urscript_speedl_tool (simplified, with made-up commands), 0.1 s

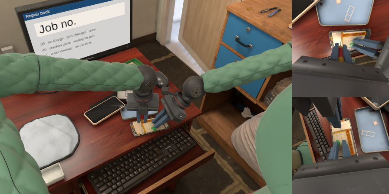R 73 803 649, -64 74 -22, -32 0 95, 13. L 15 767 638, 0 100 0, 100 0 2, 13. Base. Camera 824, 3 71 70, 100 -4 0

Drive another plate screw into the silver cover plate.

right: speedl(in_tool([0.000, 0.000, 0.000, 0.00, 0.00, 0.00]), a=5)
right: rq_move(224)
left: speedl(in_tool([0.001, 0.000, 0.000, -0.02, -0.06, 0.47]), a=5)
left: rq_move(255)
set_base([0.000, 0.000, 0.00])
